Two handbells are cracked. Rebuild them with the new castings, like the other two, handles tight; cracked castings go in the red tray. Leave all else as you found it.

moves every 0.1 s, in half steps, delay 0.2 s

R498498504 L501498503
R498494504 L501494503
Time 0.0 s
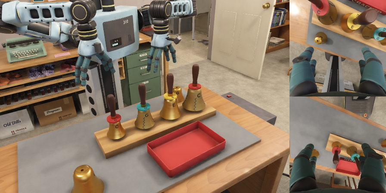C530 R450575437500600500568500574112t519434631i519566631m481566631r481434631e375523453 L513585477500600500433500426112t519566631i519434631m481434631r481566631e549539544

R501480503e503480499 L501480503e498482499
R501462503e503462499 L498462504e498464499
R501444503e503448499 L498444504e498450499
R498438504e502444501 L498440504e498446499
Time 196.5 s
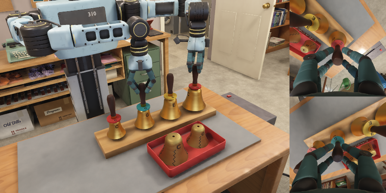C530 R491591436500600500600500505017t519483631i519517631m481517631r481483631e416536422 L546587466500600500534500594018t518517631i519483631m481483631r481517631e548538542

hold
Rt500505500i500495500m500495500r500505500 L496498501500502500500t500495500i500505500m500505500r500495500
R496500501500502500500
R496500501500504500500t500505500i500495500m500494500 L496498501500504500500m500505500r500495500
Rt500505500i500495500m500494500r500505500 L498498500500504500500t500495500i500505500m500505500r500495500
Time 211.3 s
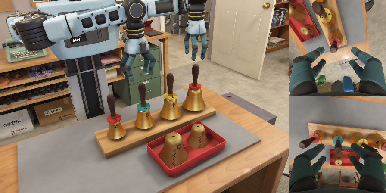C530 R487575441500600500578500562062t518461631i519539631m481540631r481460631e414531421 L544570475500600499478501598064t519540631i519460631m481460631r481539631e546535549

R452486554500454500500 L466498608502460500500
R452486552500454500500e485488492 L470500595502464500500e453506588
R452486552502454500500e485478494 L475500573502472502500
R454486552502452502500e488478496 L482500554502480502500
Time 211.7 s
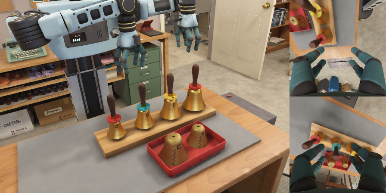C530 R480573449501600499562500579062t518461631i519539631m481540631r481460631e410530419 L540570491501600499459501591064t519540631i519460631m481460631r481539631e539535567

R454488552502452502500 L487500533502488502500
R454488552500454500500
R459490547500460500500
R467490536500468500500
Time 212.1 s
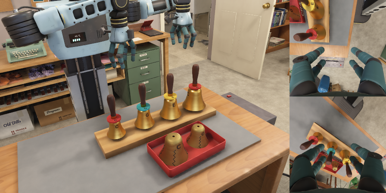C530 R473571458500600500538500593062t518461631i519539631m481540631r481460631e408527418 L537570500500600500449500586064t519540631i519460631m481460631r481539631e535536573

R479494523502480500500
hold
hold
hold
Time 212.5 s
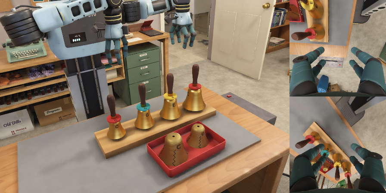C530 R468570464501600500521500598062t518461631i519539631m481540631r481460631e408527418 L537570500500600500448500586064t519540631i519460631m481460631r481539631e535536573

hold
hold
hold
hold
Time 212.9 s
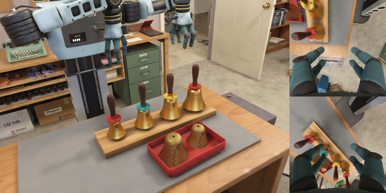C530 R468570464500600500520500598062t518461631i519539631m481540631r481460631e408527418 L537570500500600500448500586064t519540631i519460631m481460631r481539631e535536573

hold
hold
hold
hold
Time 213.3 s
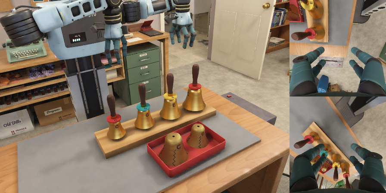C530 R468570464500600500520500598062t518461631i519539631m481540631r481460631e408527418 L537570500500600500448500586064t519540631i519460631m481460631r481539631e535536573

done
